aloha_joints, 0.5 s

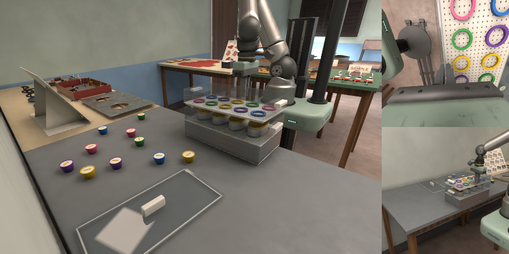R joints 94 30 107 135 -35 56 -56, 355 -13 175, 5 3 -100, 100 0 5, 4. Torso joints 472. Base. Camera 1039 376 405, -63 -64 -43, -70 72 -4
[1.646, 0.530, 1.864, 2.365, -0.607, 0.970, -0.974, 0.03, 0.472, 0.000, 0.000, 0.000]

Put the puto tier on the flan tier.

[1.637, 0.518, 1.841, 2.383, -0.622, 0.950, -0.968, 0.00, 0.472, 0.000, 0.000, 0.000]
